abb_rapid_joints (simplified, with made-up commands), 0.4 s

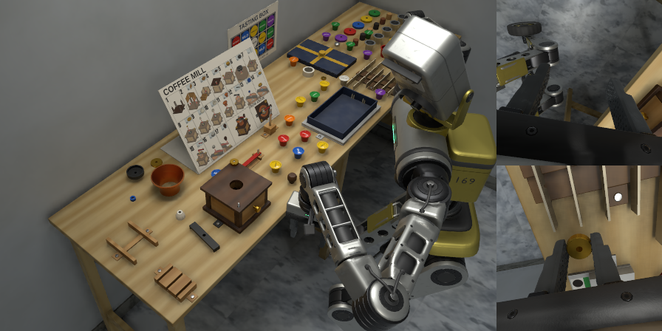R joints 101 126 -100 60 -95 85 -127, -6 -745 52, 0 0 -100, 87 -48 0, 26. L joints 83 72 -65 134 -78 105 138, 301 260 183, 0 0 -100, 97 -26 0, 63. Torso joints 324. Base. Camera 325 1004 1140, 12 -70 -70, -99 -16 0
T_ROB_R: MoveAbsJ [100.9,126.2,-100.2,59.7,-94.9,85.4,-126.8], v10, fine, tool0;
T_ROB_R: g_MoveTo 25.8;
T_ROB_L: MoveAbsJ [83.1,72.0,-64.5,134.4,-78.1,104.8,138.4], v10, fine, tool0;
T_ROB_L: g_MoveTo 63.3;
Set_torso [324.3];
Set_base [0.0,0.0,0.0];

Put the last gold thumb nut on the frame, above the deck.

T_ROB_R: MoveAbsJ [96.6,138.2,-93.8,91.2,-95.1,90.9,-113.2], v400, fine, tool0;
T_ROB_R: g_MoveTo 0.0;
T_ROB_L: MoveAbsJ [83.0,72.0,-64.6,134.4,-78.2,104.7,138.4], v10, fine, tool0;
Set_torso [325.1];
